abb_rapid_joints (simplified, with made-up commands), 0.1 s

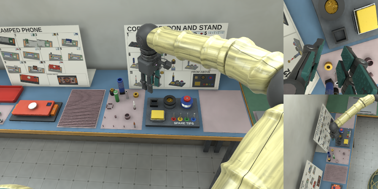R joints 117 15 67 94 -64 -74 -11, 717 108 115, 0 1 -100, -99 15 0, 34. Torso joints 489. Camera 181 -227 755, 54 39 -74, 52 -85 -7
MoveAbsJ [117.2,15.0,67.4,94.4,-63.6,-74.1,-11.2], v10, fine, tool0;
g_MoveTo 34.1;
Set_torso [489.1];

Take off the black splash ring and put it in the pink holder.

MoveAbsJ [117.3,19.6,65.9,97.0,-64.8,-73.9,-13.4], v300, fine, tool0;
